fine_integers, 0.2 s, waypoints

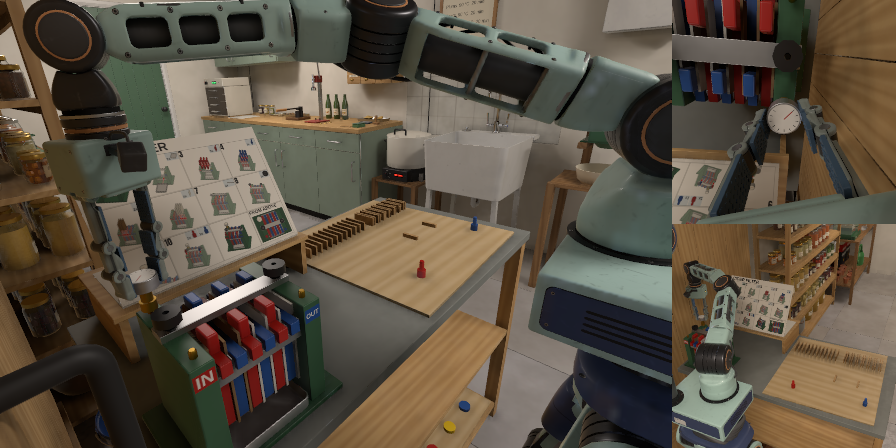R 508 442 253, 0 -1 -100, -30 95 -1, 38. Base. Camera 23 571 486, 63 -67 -38, -74 -67 -4
50788,44180,25289,4714,-31023,120,3830,0,0,0

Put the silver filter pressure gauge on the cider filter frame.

50651,44145,25289,4724,-31031,78,9,-2,-16,0
